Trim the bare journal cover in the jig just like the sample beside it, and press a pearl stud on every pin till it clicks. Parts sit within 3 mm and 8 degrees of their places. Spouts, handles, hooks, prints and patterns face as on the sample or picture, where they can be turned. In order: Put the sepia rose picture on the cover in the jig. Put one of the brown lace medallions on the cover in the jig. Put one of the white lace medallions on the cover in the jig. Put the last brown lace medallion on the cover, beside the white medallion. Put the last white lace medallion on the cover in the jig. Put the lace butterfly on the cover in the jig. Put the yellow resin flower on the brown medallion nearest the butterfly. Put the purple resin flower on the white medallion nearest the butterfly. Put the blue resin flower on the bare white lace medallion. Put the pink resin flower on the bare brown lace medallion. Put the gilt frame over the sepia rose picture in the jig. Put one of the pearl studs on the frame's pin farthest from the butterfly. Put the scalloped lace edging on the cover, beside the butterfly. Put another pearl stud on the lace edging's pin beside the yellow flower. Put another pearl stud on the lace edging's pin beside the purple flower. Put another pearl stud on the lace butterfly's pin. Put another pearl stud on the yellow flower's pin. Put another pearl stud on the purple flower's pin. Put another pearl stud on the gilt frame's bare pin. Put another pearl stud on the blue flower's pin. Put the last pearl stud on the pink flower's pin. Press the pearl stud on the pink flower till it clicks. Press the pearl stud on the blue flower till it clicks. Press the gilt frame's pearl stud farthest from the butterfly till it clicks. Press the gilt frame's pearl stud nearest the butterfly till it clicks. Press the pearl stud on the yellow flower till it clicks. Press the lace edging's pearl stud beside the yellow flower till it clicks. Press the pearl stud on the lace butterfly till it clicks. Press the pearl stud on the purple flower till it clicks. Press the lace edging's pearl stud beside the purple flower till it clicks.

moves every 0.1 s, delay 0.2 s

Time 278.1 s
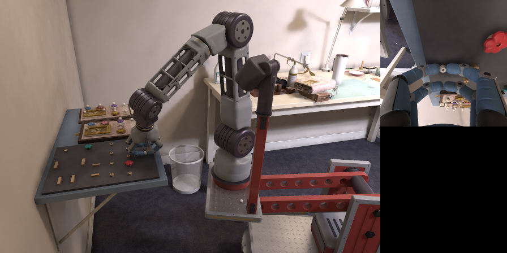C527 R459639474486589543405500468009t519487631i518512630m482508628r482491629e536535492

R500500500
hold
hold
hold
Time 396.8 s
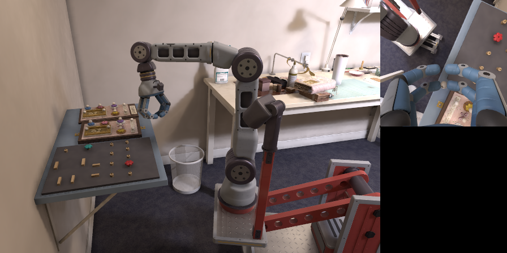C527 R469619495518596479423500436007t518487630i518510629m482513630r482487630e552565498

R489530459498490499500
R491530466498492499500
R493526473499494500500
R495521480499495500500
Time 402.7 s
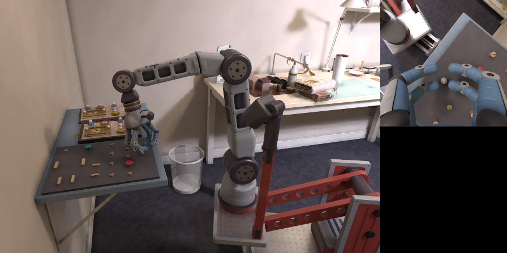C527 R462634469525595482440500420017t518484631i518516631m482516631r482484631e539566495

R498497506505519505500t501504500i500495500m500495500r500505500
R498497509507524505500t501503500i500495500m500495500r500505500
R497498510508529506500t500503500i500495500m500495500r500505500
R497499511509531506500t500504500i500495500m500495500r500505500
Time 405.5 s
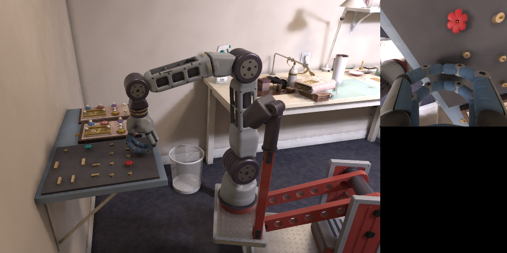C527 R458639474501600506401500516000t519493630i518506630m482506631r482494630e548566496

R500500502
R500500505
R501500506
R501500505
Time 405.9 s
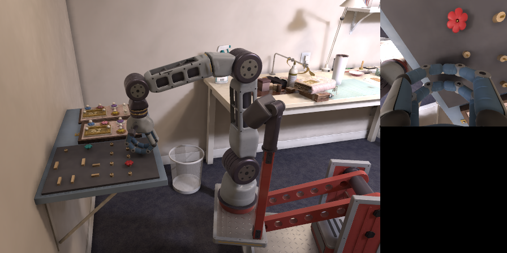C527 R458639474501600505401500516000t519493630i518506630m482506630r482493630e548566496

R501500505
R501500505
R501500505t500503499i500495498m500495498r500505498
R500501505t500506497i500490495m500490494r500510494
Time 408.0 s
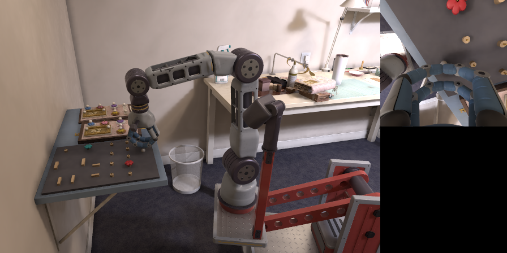C527 R459636480502599513401500516000t519493630i518505630m482505630r482494630e549565496

Rm500507501
R500500500m500502500r500498500
hold
Rr500501500
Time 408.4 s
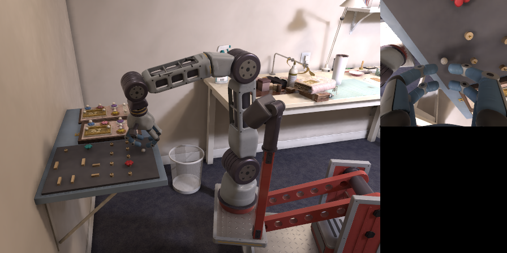C527 R459635481504597526401500516018t519483631i518517631m482517631r482482631e546566495

Rt500501500i500499500
Rm500499500
Rr500501500
R500501500500499500500
R498505500500493500500
R497508500500488500500
R498509500500490500500
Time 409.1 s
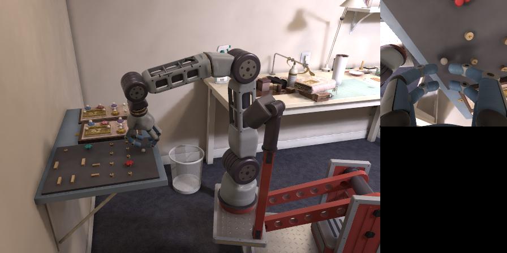C527 R459636481503597526401500514018t519483631i518517631m482517631r482483630e546566495

R499508500
R500506500
R500505500
R500503500
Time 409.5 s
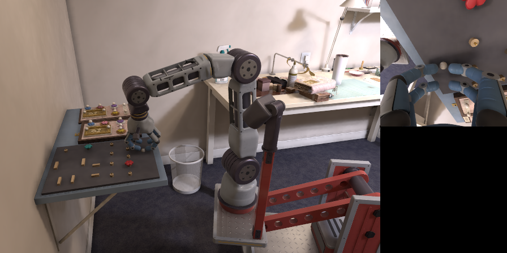C527 R458639481501597526400500503018t519483631i518517631m482517631r482483630e547566495

R500502500
hold
hold
hold
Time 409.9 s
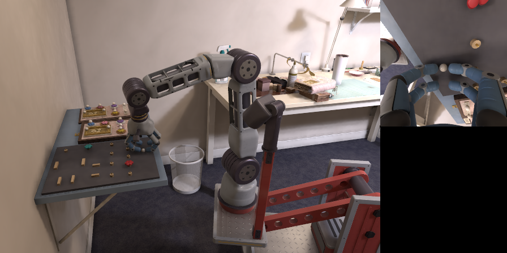C527 R458640481501597526400500503018t519483631i518517631m482517631r482483630e546566495

R500501500t500503500i500496500m500496500r500503500
Rt500505500i500495500m500495500r500505500
Ri500495500m500495500r500505500
Rt500504500i500496500m500496500r500504500
Rt500500499i500497499m500498499r500501499
Rt500501498i500495497m500497498r500502498
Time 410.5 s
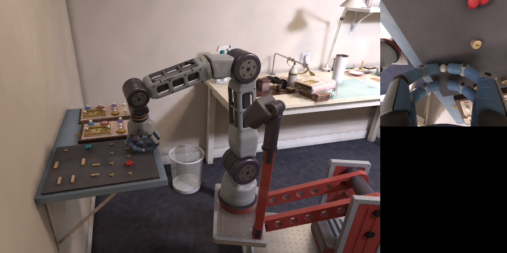C527 R458641481500597526400500503011t519487631i518513631m482513631r482487631e546566495

hold
Rt500503499i500495498m500497499r500503499
hold
hold
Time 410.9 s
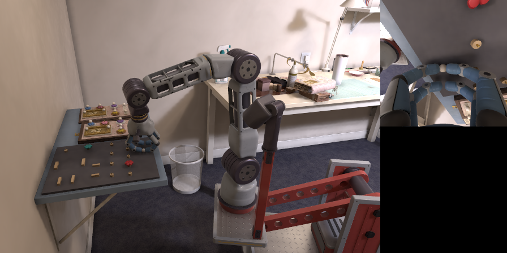C527 R458641481501597526400500503009t519487630i518512630m482509629r482490629e546566495

hold
R500496500
R500490500
R500481500
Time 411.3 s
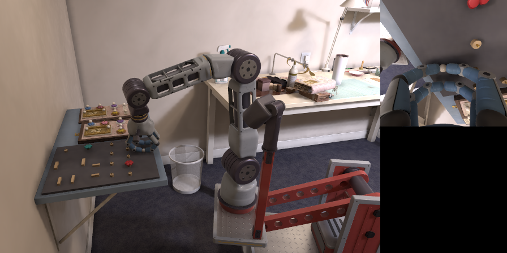C527 R458641481501597526400500503009t519487631i518512631m482508629r482492629e546566495

R498475502500498500500
R489475511500494500500
R479480521500490500500
R470489530500488500500
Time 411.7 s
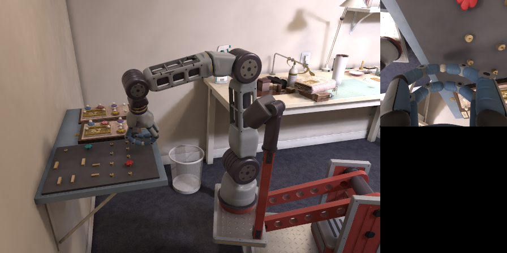C527 R457632482500597526400500501009t519487631i518512631m482508629r482492629e547566495

R466496535500486500500
R464500537500485500500
R464501537501485500500
R463501537501485501500
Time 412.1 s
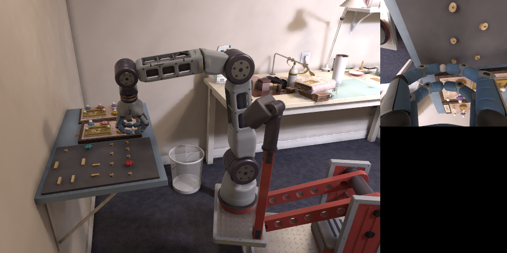C527 R445628495496597525402500482009t519487631i518512631m482508629r482492629e542566495

R463500537500485501500
R464500537500485501500
R463500537501485501500
R464500536501485501500
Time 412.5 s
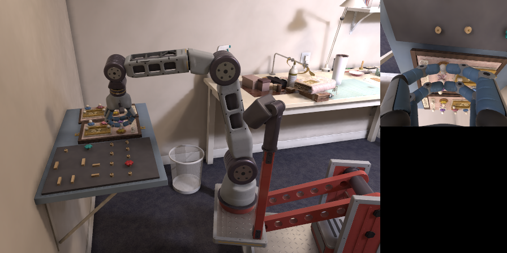C527 R429628511491597523408500461009t519487631i518512631m482508629r482492629e531568497

R464500536500485501500
R466501535500486501500
R468503532501487500500
R475507525501489500500
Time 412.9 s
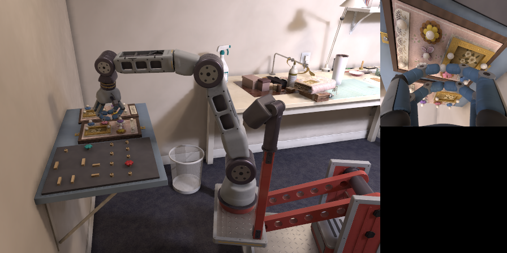C527 R414628526485597520418500442009t519487631i518512631m482508629r482492629e519572501

R484510517500492501500
R492509508500496501500
R497507502
R500505500
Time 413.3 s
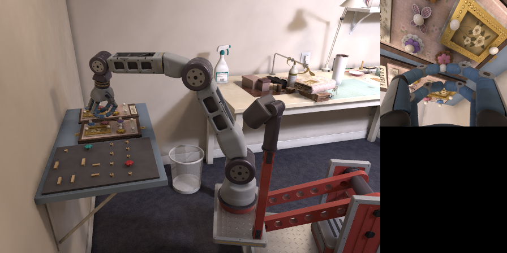C527 R405631536483597518427500431009t519487631i518512631m482508629r482492629e509576506

hold
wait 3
R500501499
R499502499
R499504500
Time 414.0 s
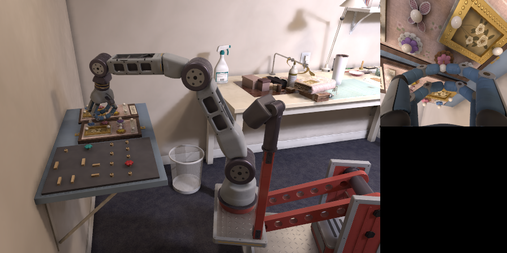C527 R405633536482597518428500431009t519487631i518512631m482508629r482492629e509576506

R499504500
R500504500
R500505500
R500505500
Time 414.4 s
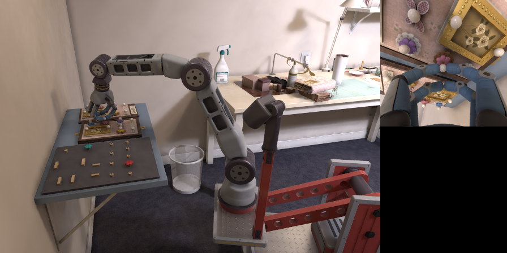C527 R404634536482597518428500431009t519487631i518512631m482508629r482492629e508576506

R500505500
R500504500
hold
R500500500
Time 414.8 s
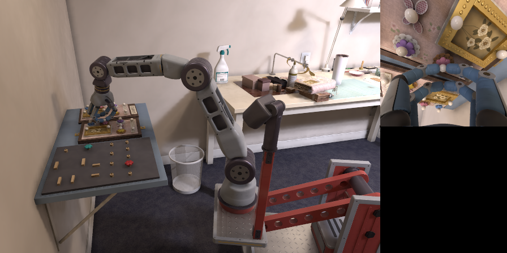C527 R404636536482597518428500431009t519487631i518512631m482508629r482492629e508576506

hold
hold
hold
hold
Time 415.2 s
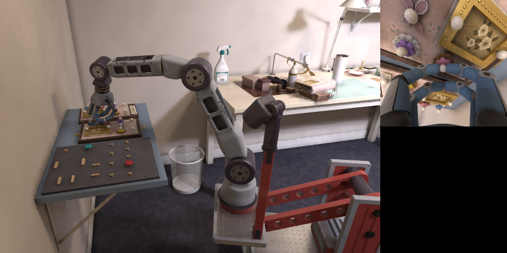C527 R405636536483597518428500431009t519487631i518512631m482508629r482492629e508576506

hold
R500500500t500502499i500497499
Rt500501500i500499500
Rt500499500i500501500
R500500500m500501500r500499500
Rt500499500i500501500m500502500r500498500
Rt500499500i500501500
Rt500496500i500504500m500504500r500496500
hold
R500499500t500498500i500502500m500505501r500496501
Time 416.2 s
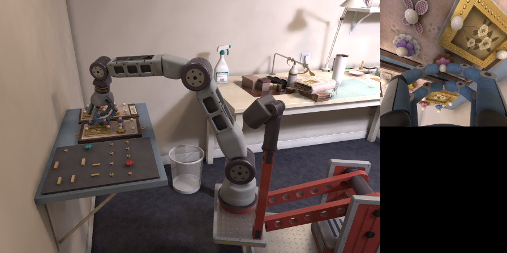C527 R405636536483597518428500431012t519486631i518514631m482509629r482491629e508576506

R500497500t500501500m500505501r500496501
R500494500
R500491500r500497501
R500490500m500501501
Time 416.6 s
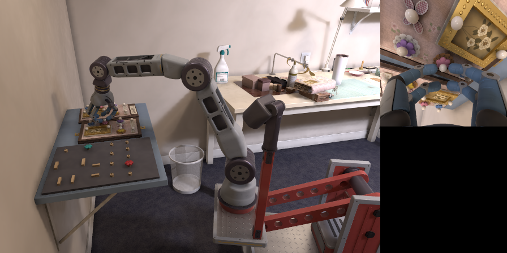C527 R405635536482597518428500431018t519483631i518517631m482514630r482486629e508576506

R500490500r500499501
R500494500
R500498500
hold
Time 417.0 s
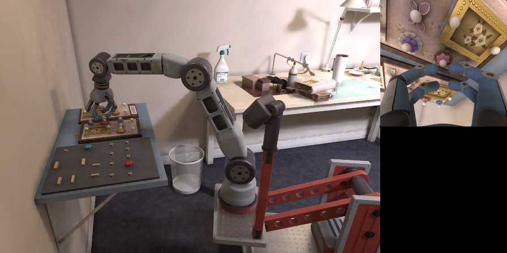C527 R405631536482597518428500431017t519484631i518517631m482516631r482484630e508576506

hold
R500501500501500501500t500504500i500496500m500496500r500503500
R500501500503500502500t500505500i500494500m500495500r500505500
R501501499504500503500t500505500m500495500r500505500
R501502499504500504500t500504500i500494500m500495500r500505500
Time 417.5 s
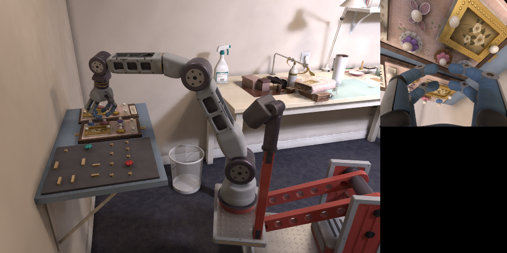C527 R404631536482597519428500431016t519484631i518516631m482516631r482484631e508576506

R501501500503500504500t500503500i500494500m500495500r500505500
R500501500t500503500i500494500m500495500r500505500
R500501500501500501500t500504500i500495499m500495500r500505500
Rt500504500r500504500
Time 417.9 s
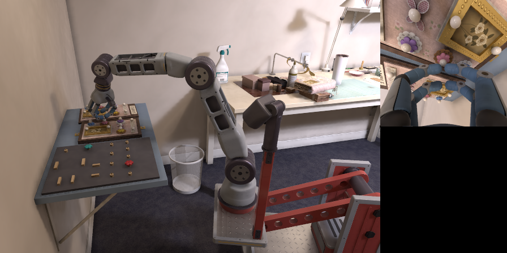C527 R405632536477594524428500431003t519490631i518509631m482509631r482490631e512574505

Rt500500499m500498499r500502499
Rt500502498i500495497m500495497r500504497
hold
R500504500r500504498
R500508500
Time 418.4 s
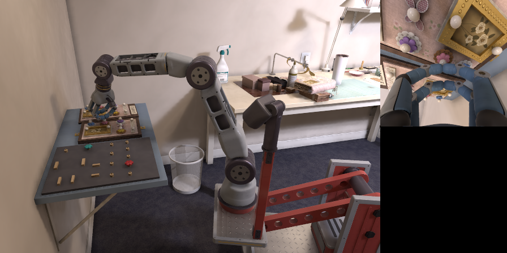C527 R405632536476594525428500431000t519492631i518505631m482506631r482493631e513574504

R501510501
R500512501t500505498i500491496m500491495r500509495
R500515501t500509496i500486493m500486491r500514491
R499515500t500509496i500485492m500484489r500516490
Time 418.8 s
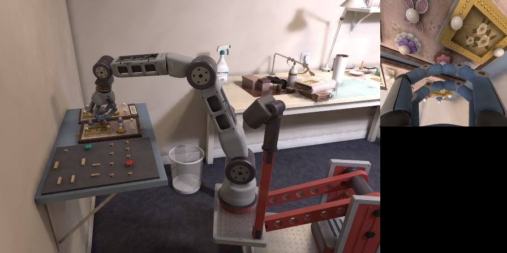C527 R405633536476594525428500431000t519493629i518505629m482506631r482494631e513574504

R499504501r500515490
R499492501
R499491501t500509496
Ri500485491
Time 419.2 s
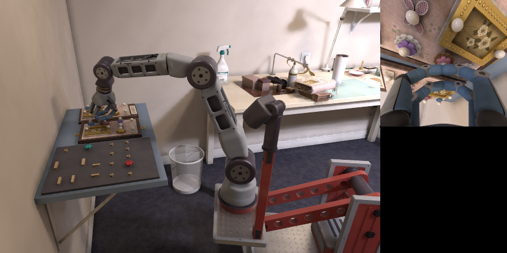C527 R405634536477594524428500431000t519494628i518504628m482505630r482495630e513574505

R500499500
R500499500
hold
hold
R489498497
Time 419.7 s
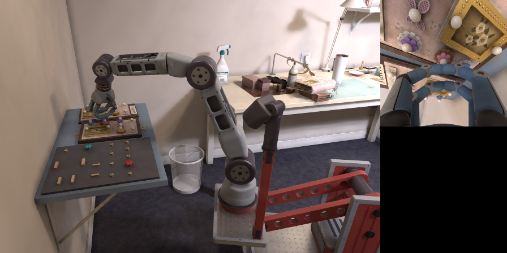C527 R405631536476594525428500431000t519494630i518504630m482505630r482495630e513574504

R478496494t500505497i500491495m500490494r500509495
R472499493t500501500i500498499m500497498r500502499
R472501493t500500499i500499499m500498498r500501499
R478505494t500500499m500498498
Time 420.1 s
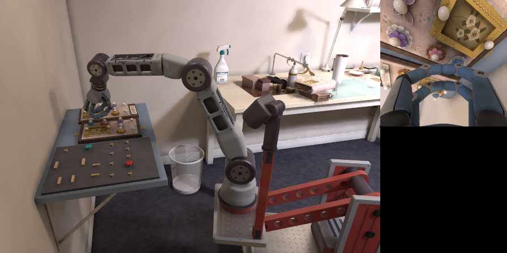C527 R399630534476594525428500431000t519493630i518504630m482505631r482494630e508576505

R486507496m500498498
R494508499
R498510500
R500510500
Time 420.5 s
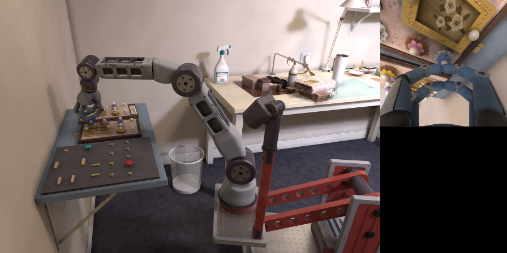C527 R391632532477594525427500431000t519492630i518505630m482506630r482493630e499581505

R500513500t500505498i500493497m500492495r500507495
R499516500t500509496i500488494m500487491r500513491
R499516500t500510496i500486493m500485490r500515490
R499504501
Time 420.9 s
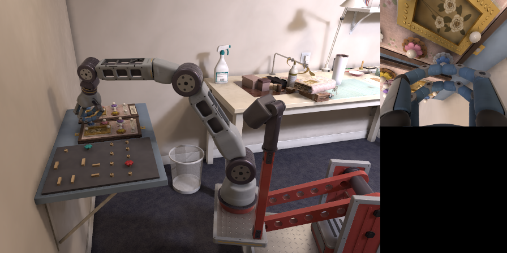C527 R391634532476594525428500431000t519492628i518504627m482506630r482494629e499581504

R499491499r500514492
R500488488
R502490474t500509495i500485492m500485491r500515492
R503496466
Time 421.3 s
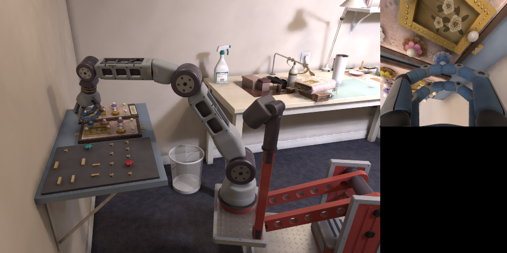C527 R391632532477594524427500431000t519493629i518504629m482505629r482495629e499581505

R503501467
R502505475t500510494
R501507484r500514491
R501509492
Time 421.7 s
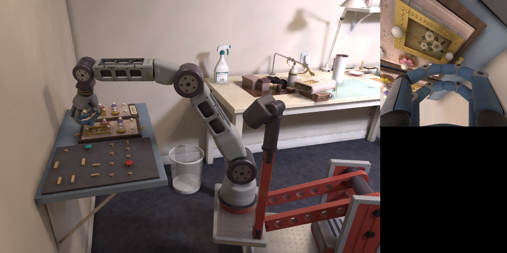C527 R392631518476594525428500431000t519493630i518503630m482505630r482495630e500580500

R501510497t500506496i500491494m500490494r500509494
R500510500t500501499i500498498m500497498r500502498
R499513501t500504498i500493496m500492495r500507496
R499516501t500508496i500488493m500487491r500512492
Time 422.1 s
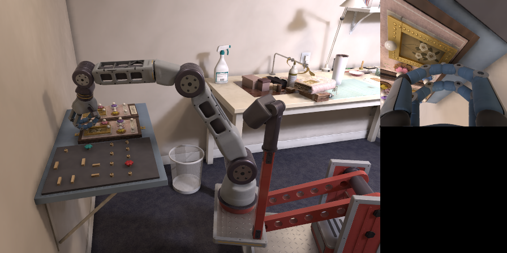C527 R392634515476594525428500431000t519493629i518504629m482505630r482495630e501580498

R499515501500500499500t500509496i500486493m500485490r500515490
R499504501t500509497
R500491502m500485490r500515491
R509487504i500485493
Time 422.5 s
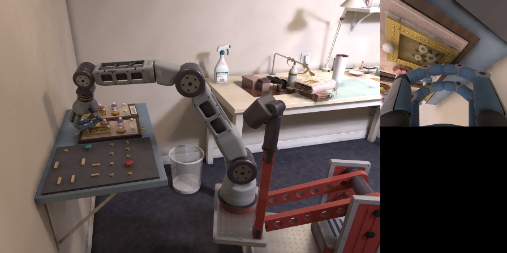C527 R392635515476594524428499431000t519494627i518504627m482505630r482495629e502579498

R520488507t500509495
R530494508
R535498509
R534500509
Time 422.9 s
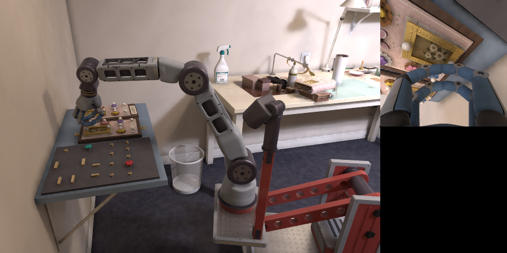C527 R397631517477594525428500431000t519493630i518504630m482505630r482495630e505578499

R529503508
R520505505
R512507503t500507495i500488492m500487492r500512493
R506509502t500503498i500495497m500494497r500505497
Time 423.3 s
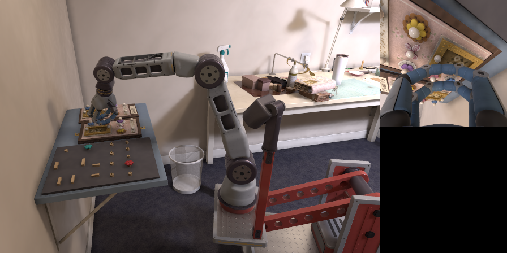C527 R411631520476594525428500431000t519493630i518504630m482505630r482495630e519571499

R502510501t500500499i500499499m500498499r500501499
R500510500t500500499
R500513500t500502499i500496499m500496497r500504498
R500516500t500503500m500495497
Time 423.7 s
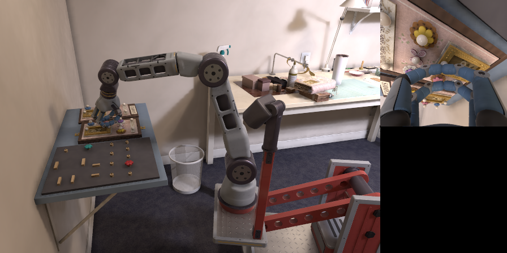C527 R413634521476594525428500431000t519492629i518504628m482506630r482494630e522570499

R499515500r500505497
R499504500
R500491500m500495497
R509487498i500495501r500505498
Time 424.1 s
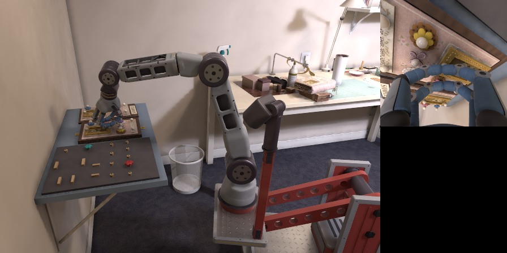C527 R414635521476594524428499431000t519492628i518504626m482506630r482494630e522570500

R520488495t500505499i500494498m500493497r500507498
R526495493t500505498i500493497r500507497
R527500493t500506497i500492496m500492496r500508496
R522503494i500492495m500491495r500509495
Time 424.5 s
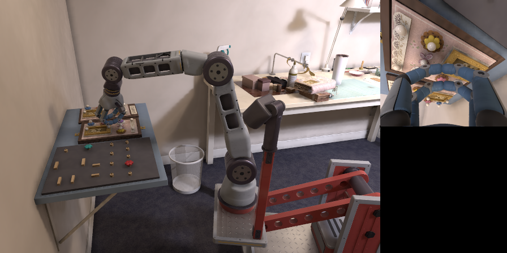C527 R419630519477594525428500431000t519492631i518504630m482506630r482494630e526569499

R514506496t500506496i500491494m500490494
R506509498t500507496i500490494m500489494r500510494
R502509500t500503498i500496498m500495497r500504498
R500510500t500501499i500498499m500497498r500503498
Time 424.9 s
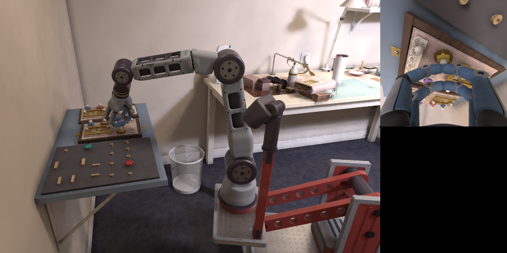C527 R427632517476594525428500431000t519493631i518504630m482506631r482494630e536567498

R500514500t500503498i500495498m500495497r500505497
R500517500
R499516501t500504500m500494497r500506497
R499504501
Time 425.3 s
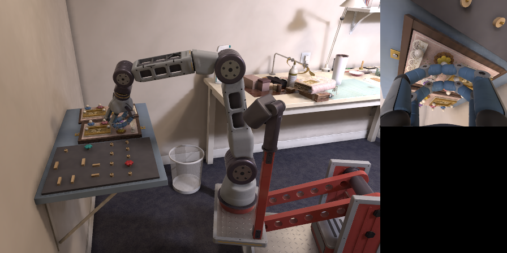C527 R427634517476594524428499431000t519492628i518504627m482506631r482494630e536567498

R499491501
R499490501i500494500
Rt500504498m500493496r500506497
Rt500505497i500493496r500507496
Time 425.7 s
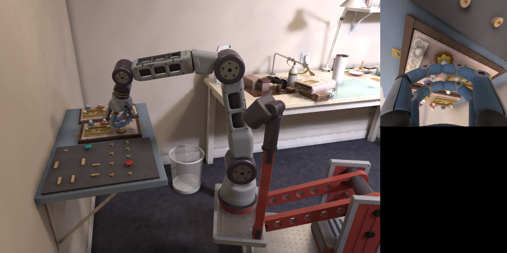C527 R427632517477594524428500431000t519492630i518504630m482506631r482494630e536567498

R499499500t500506497i500492496m500492495r500508496
R501499500t500506496i500492495m500491494r500509495
R510498503t500506496i500491495m500490494
R520497506t500507496i500490494m500489494r500510494
R526499507t500505497i500492496m500491495r500508496
